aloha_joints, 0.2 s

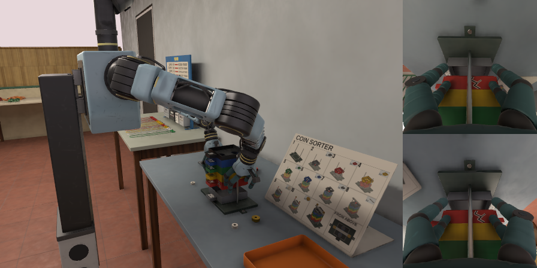R joints 69 40 -103 86 -83 44 40, 477 -102 99, 1 44 -90, -100 4 0, 75, tips 19 -46 131, 19 45 131, -19 45 131, -19 -46 131. L joints 65 35 -96 81 -86 49 37, 483 72 99, -1 -44 -90, 100 -3 0, 74, tips 19 45 131, 19 -45 131, -19 -45 131, -19 45 132. Torso joints 879. Base. Camera -83 -973 567, 41 88 -25, 90 -43 -2
[1.141, 0.609, -1.683, 1.420, -1.500, 0.851, 0.653, 0.67, 0.019, 0.045, 0.131, 0.019, -0.045, 0.131, -0.019, -0.045, 0.131, -0.019, 0.045, 0.132, 1.207, 0.698, -1.789, 1.496, -1.453, 0.773, 0.694, 0.67, 0.019, -0.046, 0.131, 0.019, 0.045, 0.131, -0.019, 0.045, 0.131, -0.019, -0.046, 0.131, 0.879, 0.000, 0.000, 0.000]

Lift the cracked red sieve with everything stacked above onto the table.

[1.244, 0.661, -1.685, 1.552, -1.477, 0.904, 0.742, 0.67, 0.019, 0.046, 0.131, 0.019, -0.046, 0.131, -0.019, -0.047, 0.131, -0.019, 0.047, 0.132, 1.302, 0.756, -1.771, 1.628, -1.454, 0.837, 0.780, 0.67, 0.019, -0.046, 0.131, 0.019, 0.046, 0.131, -0.019, 0.046, 0.131, -0.019, -0.046, 0.131, 0.879, 0.000, 0.000, 0.000]
